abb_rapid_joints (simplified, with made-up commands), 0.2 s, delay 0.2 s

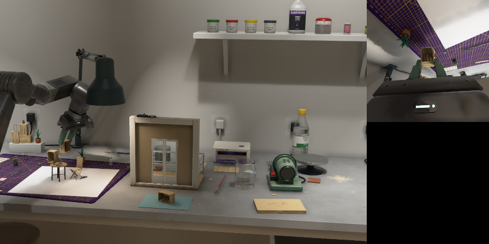R joints 4 52 36 29 82 -74, 769 2 102, 18 47 -86, -93 37 0, 33. Torso joints 237. Base. Camera -1122 -943 624, 95 24 -21, 24 -97 1
MoveAbsJ [3.9,52.2,36.5,28.9,82.3,-73.7], v10, fine, tool0;
g_MoveTo 32.8;
Set_torso [237.3];
Set_base [0.0,0.0,0.0];

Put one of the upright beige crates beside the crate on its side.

MoveAbsJ [4.8,37.9,56.6,27.3,71.0,-64.6], v500, fine, tool0;
g_MoveTo 29.8;
Set_base [0.0,0.1,0.0];
